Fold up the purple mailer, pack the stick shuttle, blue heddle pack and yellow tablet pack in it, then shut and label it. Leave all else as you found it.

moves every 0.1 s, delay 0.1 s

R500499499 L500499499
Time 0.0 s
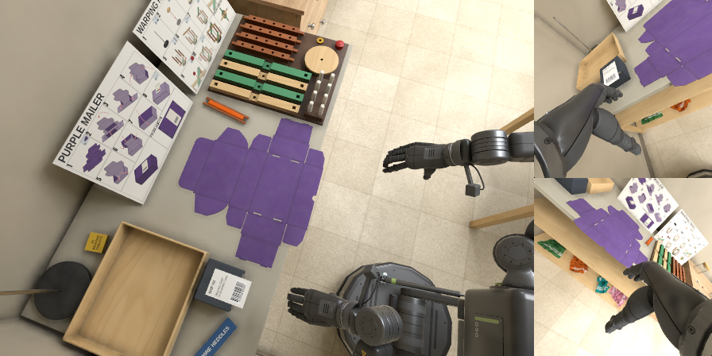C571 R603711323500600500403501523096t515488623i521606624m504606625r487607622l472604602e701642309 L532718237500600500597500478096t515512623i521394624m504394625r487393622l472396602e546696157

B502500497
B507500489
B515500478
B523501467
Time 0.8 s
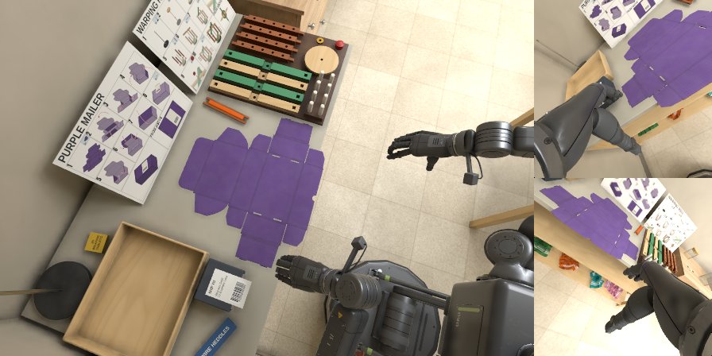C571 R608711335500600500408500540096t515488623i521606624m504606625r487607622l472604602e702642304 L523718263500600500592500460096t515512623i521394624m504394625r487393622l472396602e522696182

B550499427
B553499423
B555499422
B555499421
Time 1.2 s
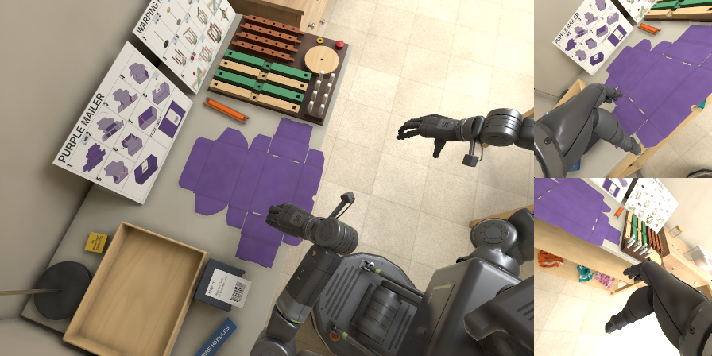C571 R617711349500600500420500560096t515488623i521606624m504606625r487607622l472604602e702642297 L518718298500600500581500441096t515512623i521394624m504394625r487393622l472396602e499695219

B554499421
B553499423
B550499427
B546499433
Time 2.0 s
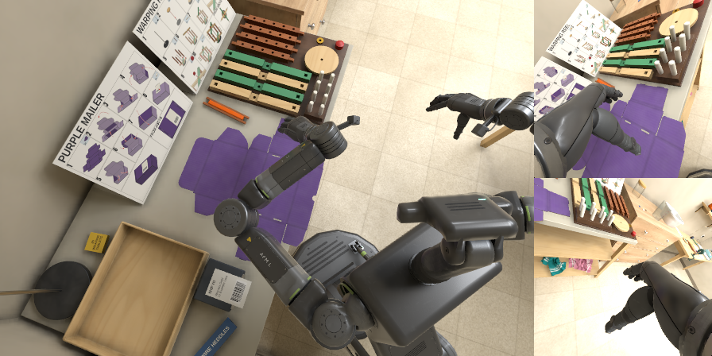C571 R640712366500600499449501586096t515488623i521606624m504606625r487607622l472604602e698642285 L529719358500600499551499414096t515512623i521394624m504394625r487393622l472396602e481695292

B517500477
B508501488
hold
hold
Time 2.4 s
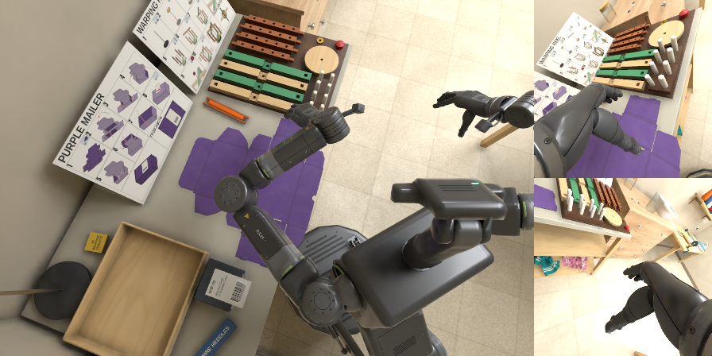C571 R643712368500600499453501588096t515488623i521606624m504606625r487607622l472604602e697642284 L531718364500600499547499412096t515512623i521394624m504394625r487393622l472396602e480695300

hold
hold
hold
hold
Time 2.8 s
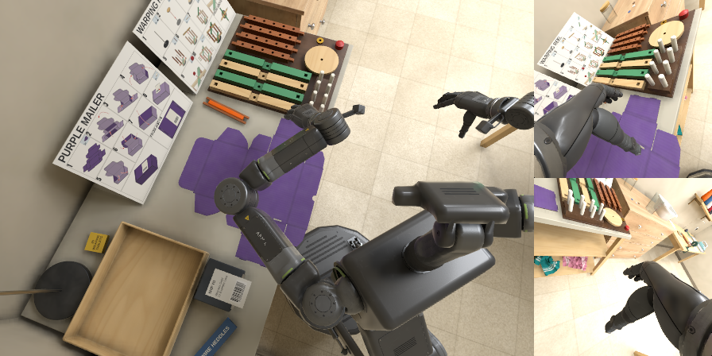C571 R643712367500600499453501588096t515488623i521606624m504606625r487607622l472604602e697642284 L531718363500600499548500412096t515512623i521394624m504394625r487393622l472396602e480696300

hold
hold
L480498497501498501500t500495501i500505501m500506500r500506500l500504502e486489490
L460497496502495502500t500489501i500511501m500511500r500511500l500508504e474486479
L450496494503494502500t500489501i500512501m500512500r500512500l500507504e472493474
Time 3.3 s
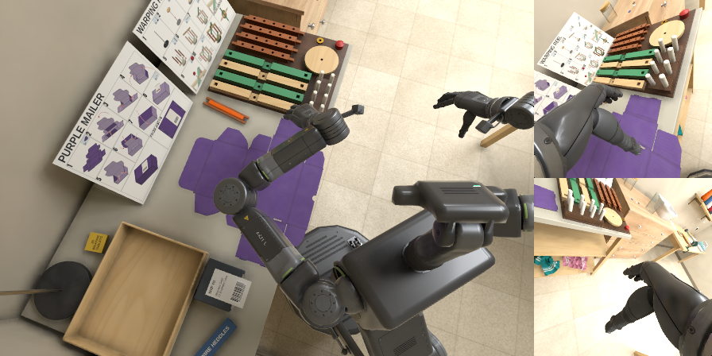C571 R643712367500600499453501588096t515488623i521606624m504606625r487607622l472604602e697642284 L526718363499600500550501413096t515509624i521398625m504397625r488397622l472398604e475692296

L451497492502494502500t500496501i500503500m500500501r500506500e475499474
L451498490502494502500t500488501i500505501m500502500r500506500l501505502e476501473
L451497488502494502500t500498500i500502500m500503500r500502500l500499500e476501470
L450498486502494502500t500499499i500503499m500504499r500503500l500502501e477501468
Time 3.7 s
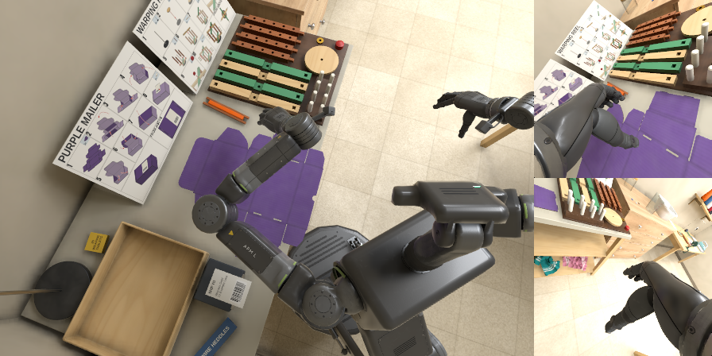C571 R643712367500600499453501588096t515488623i521606624m504606625r487607622l472604602e697642284 L505717360496600504557505418076t515496625i521407626m504404626r488408622l472406607e464693283

L450498484503494502500t500501499i500501499m500504500l500502501e478501465
L450499482503494503500t500486500i500506501m500504500
L450498480502494503500t500499500i500501500m500502500l500501500
L451499477502494502500m500501500l500501500
